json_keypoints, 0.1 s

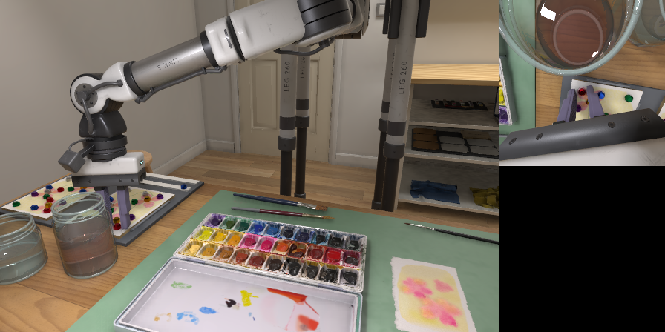R 720 -347 27, 11 4 -99, 28 -96 0, 20. Base. Camera 1180 48 350, -88 -28 -37, -29 96 -3
{"arm": {"points": [706.5, -351.4, 146.3, 714.1, -327.9, 27.2, 725.4, -366.2, 27.0]}, "base": [0.0, 0.0, 0.000]}

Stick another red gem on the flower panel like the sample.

{"arm": {"points": [706.9, -351.1, 147.9, 713.7, -324.3, 28.8, 726.9, -369.4, 28.6]}, "base": [0.1, 0.1, 0.000]}
